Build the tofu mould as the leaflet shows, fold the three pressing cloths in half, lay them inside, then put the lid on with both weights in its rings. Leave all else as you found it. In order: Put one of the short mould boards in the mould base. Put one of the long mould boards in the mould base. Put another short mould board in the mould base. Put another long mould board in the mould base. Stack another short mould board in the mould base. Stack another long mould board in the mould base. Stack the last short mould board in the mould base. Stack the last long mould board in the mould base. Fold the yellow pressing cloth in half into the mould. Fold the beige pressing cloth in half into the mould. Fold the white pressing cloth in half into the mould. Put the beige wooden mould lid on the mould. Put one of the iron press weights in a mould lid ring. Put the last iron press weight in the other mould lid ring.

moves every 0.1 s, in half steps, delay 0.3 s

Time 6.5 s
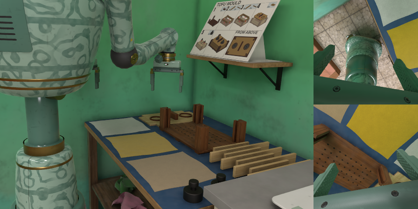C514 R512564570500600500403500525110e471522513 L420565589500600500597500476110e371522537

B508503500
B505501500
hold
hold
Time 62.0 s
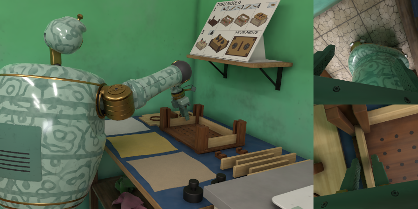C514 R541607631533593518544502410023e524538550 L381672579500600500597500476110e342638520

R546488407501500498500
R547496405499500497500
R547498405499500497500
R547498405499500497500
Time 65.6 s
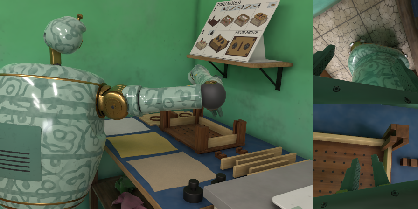C514 R572589575550583526567483428023e544551488 L381672579499600500597501476110e342638521

R529494412502510501500e456434441
R531496402505516503500e452444436
R527500395508520507500e450458435
R522504397511524509500e450468435
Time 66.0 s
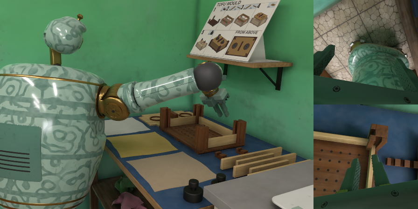C514 R577586561553581525566479427023e535531477 L381672579500600500597500476110e342638521

R516506403513524510500e451478441
R511508411513522510500e455484447
R508508423514520508500e459492455
R504506442512516507500e468496464
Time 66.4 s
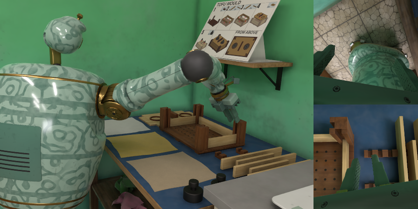C514 R582587540552582523554489417023e525524463 L381672579500600500597501476110e342638521

R501506459509512505500e477498477
R500504477503508502500
hold
R498498499
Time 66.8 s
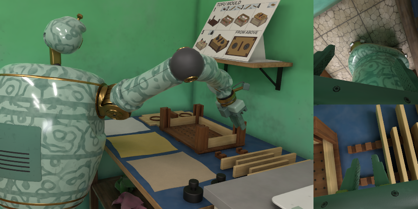C514 R584588528550583525545499411023e519523456 L381672578500600500597500476110e342638521

hold
hold
hold
hold
hold
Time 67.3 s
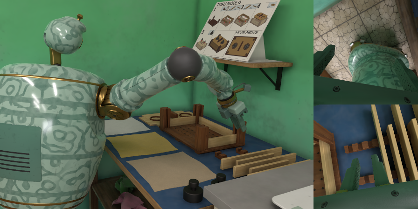C514 R583588526551583524543500410023e517523455 L381672579500600500597500476110e342638521

hold
R516506500503500499500
R536514498504500498500
R560524496503500495500
R574530493505500491500
R581534493505500491500
R579534493505500491500
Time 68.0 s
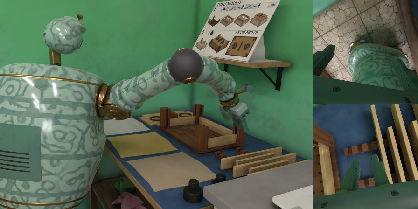C514 R588590526551582525543501410023e520526456 L381672579500600500597500476110e342638521

R559534498
R537532501500500496500
R516520500
hold
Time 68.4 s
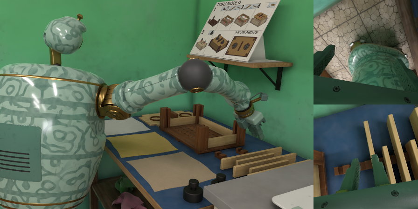C514 R605598524556578528543501410023e527533460 L381672579500600500597500476110e342638520

hold
hold
R501508498
R501516498
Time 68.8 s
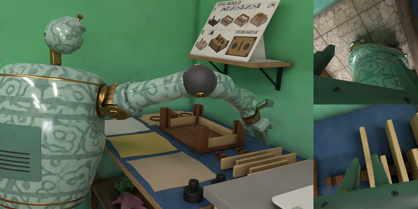C514 R608601525557578528543501410023e529535461 L381672579500600500597501476110e342638520

R500528500
R502534501
R501540498
R500538500
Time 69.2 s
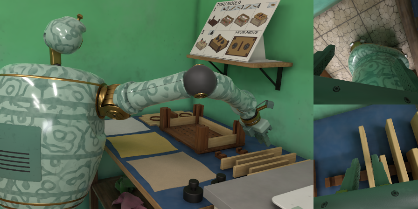C514 R608603524557578528543501410023e529535461 L381672579500600500597500476110e342638520

R498530499
R498522499
R498512499
hold
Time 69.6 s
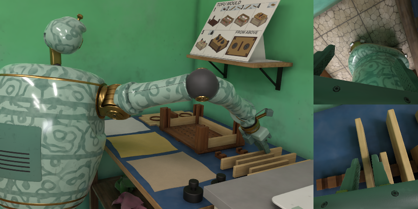C514 R608612525557578528543501410023e532539463 L381672579499600500597501476110e342638520

hold
R500498500500500500477
hold
hold
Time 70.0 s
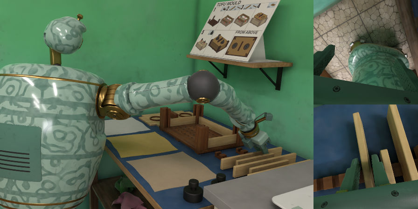C514 R608614525557578528543501410023e532539463 L381672579500600500597501476110e342638520

hold
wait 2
R498480499
R498458499
R495434504500498500500e485482486
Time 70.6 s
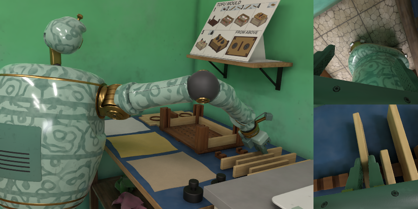C514 R608614525557578528543501410011e532539463 L381672579500600500597501476110e342638520

R489418510
R480412518500496500500
R470416527500492500500
R461432535500484500500
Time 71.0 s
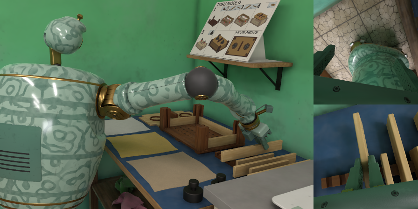C514 R607602525556578528544501410011e529535461 L381672579499600500597501476110e342638520

R458448540500478500500
R453466544500472500500
R448480548502468501500
R445488549502464501500
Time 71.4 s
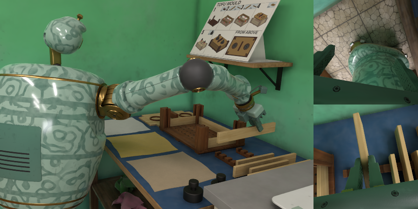C514 R600587532554577533553500415011e525530459 L381672579499600500597501476110e342638521

R443490550502464501500
R440494550500464500500
R438498554500464500500
R438498554500464500500e514520504
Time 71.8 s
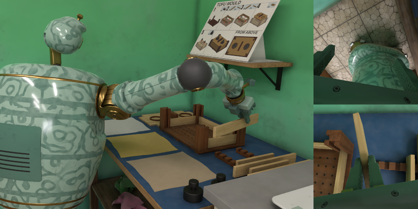C514 R590584541546577544569500428011e525530458 L381672579499600500597501476110e342638521

R439500552500464500500
R439498552502464501500
R439500552501464503500
R437498551500464500500
